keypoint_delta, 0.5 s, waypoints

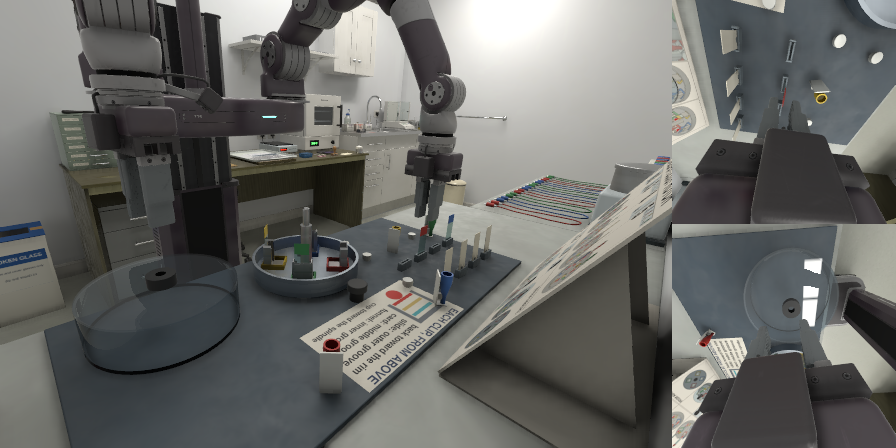R -226 128 384, 0 100 0, -79 0 61, 43. L 190 195 629, -1 100 0, -71 0 71, 18. Base. Camera 1129, 1 34 94, 100 -3 0

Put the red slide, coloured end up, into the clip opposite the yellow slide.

R500500500 L499534499501501500501501500 B500500500
